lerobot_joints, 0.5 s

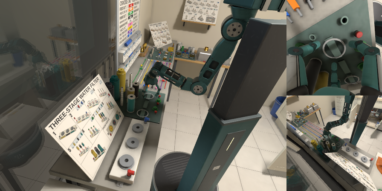R joints -51 5 102 -29 -79 -134, 357 258 31, 0 0 -100, -100 -6 0, 87, tips 0 -51 153, 45 26 152, -44 26 152. Torso joints 764. Base. Camera -564 664 697, 77 -30 -56, -31 -95 9
{"j1.pos": -50.9, "j2.pos": 5.4, "j3.pos": 102.3, "j4.pos": -28.9, "j5.pos": -79.4, "j6.pos": -134.5, "grip.pos": 59, "thumb_x.pos": 0.0, "thumb_y.pos": -51.4, "thumb_z.pos": 152.7, "index_x.pos": 45.2, "index_y.pos": 26.1, "index_z.pos": 152.5, "middle_x.pos": -44.4, "middle_y.pos": 25.7, "middle_z.pos": 152.4, "t1.pos": 764.2, "forward.pos": 0.0, "left.pos": 0.0, "turn_left.pos": 0.0}

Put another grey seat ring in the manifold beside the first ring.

{"j1.pos": -50.8, "j2.pos": 4.9, "j3.pos": 98.9, "j4.pos": -29.3, "j5.pos": -76.0, "j6.pos": -132.6, "grip.pos": 57, "thumb_x.pos": 0.0, "thumb_y.pos": -48.4, "thumb_z.pos": 152.7, "index_x.pos": 42.4, "index_y.pos": 25.2, "index_z.pos": 152.3, "middle_x.pos": -42.4, "middle_y.pos": 24.6, "middle_z.pos": 152.3, "t1.pos": 764.2, "forward.pos": 0.3, "left.pos": 0.0, "turn_left.pos": 0.0}
